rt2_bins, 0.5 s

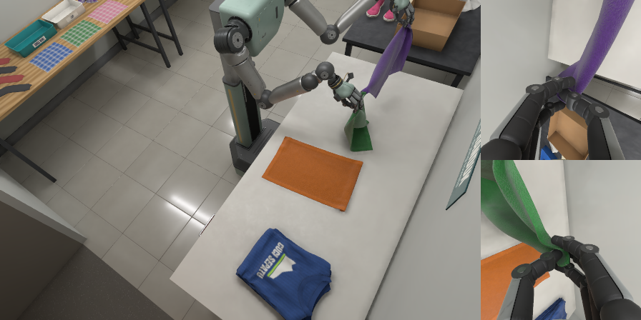R 659 -119 1133, 70 9 -71, 71 -4 70, 0, tips 0 -6 142, 23 -5 144, 0 11 149, -23 -7 141. L 652 509 1152, 62 0 -78, -78 -9 -62, 1, tips 0 7 143, 23 12 141, 0 -12 149, -23 2 143. Base. Camera 885 -1110 2266, -40 37 -84, 82 56 -14

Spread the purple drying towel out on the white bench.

0 128 128 128 128 128 128 255 128 128 128 128 128 128 128 128 128 128 128 128 128 128 128 128 128 128 255 128 128 128 128 128 128 128 128 128 128 128 128 128 128 128
